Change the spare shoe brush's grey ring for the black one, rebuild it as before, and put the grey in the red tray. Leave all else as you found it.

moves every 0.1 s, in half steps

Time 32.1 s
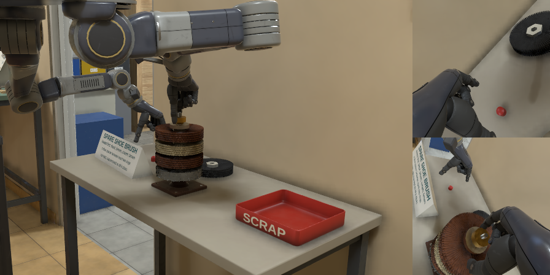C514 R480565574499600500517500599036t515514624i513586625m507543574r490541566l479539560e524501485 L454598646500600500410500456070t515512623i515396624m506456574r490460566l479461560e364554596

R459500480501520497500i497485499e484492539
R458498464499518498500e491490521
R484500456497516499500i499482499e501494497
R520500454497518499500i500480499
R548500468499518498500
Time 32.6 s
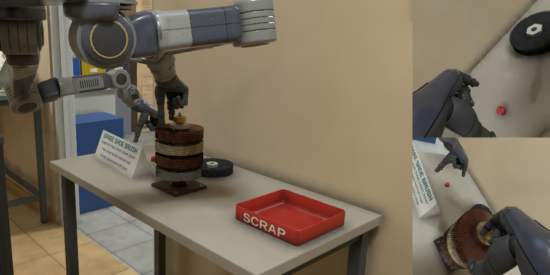C514 R473564569500600500530500595031t515513624i514575625m507543574r490541566l479539560e523500487 L453598646501600500410500455070t515512623i515396624m506456574r490460566l479461560e364555596

R553500488500516500500i498498499
R537500511500516500500i500506500
R514500529500514500500i500509501
R489498537500514500500i501508501e482496545 L496498500500498500500
R470496536500514500500i501506501
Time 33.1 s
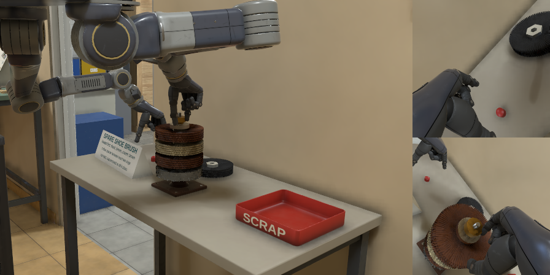C514 R483565571500600500546500589032t515514624i513578625m507543574r490541566l479539560e523500489 L454598646500600500411500455070t515512623i515396624m506456574r490460566l479461560e364555596

R449496527502512499500
R440498512500512500500i503498500
R447498489500512500500i504493500 L496498498
R468500468500512500500i502490500
R496500456500514500500i501490500
